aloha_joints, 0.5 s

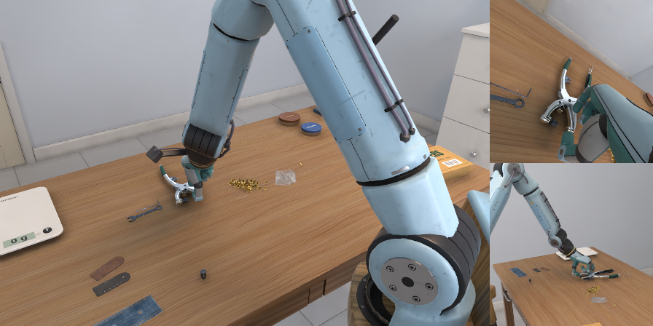R joints 24 29 -9 125 61 -16 -35, 690 -384 19, -1 -1 -100, 50 -87 1, 22, tips 17 21 106, 17 73 108, 7 43 74, -10 40 66, -21 39 59. Torso joints 488. Camera 395 399 581, 18 -85 -50, -98 -21 0
[0.421, 0.512, -0.154, 2.190, 1.072, -0.273, -0.616, 0.23, 0.017, 0.021, 0.106, 0.017, 0.073, 0.108, 0.007, 0.043, 0.074, -0.010, 0.040, 0.066, -0.021, 0.039, 0.059, 0.488]

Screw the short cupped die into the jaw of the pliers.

[-0.037, 0.670, -0.821, 2.090, 1.292, 0.260, -0.732, 0.23, 0.016, 0.021, 0.106, 0.017, 0.073, 0.108, 0.007, 0.043, 0.074, -0.010, 0.040, 0.066, -0.021, 0.039, 0.059, 0.488]
